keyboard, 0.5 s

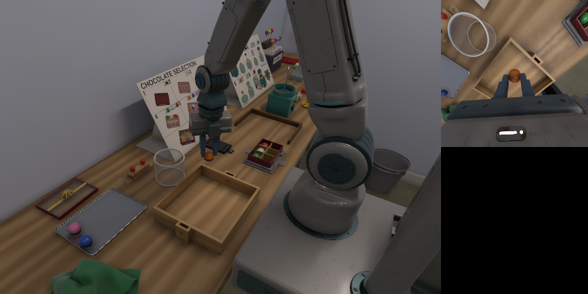R -7 480 678, -1 100 0, 96 1 28, 25. Base. Camera 636, 3 56 83, 100 -6 0

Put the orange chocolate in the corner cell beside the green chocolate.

> d95 f5 w64 x2
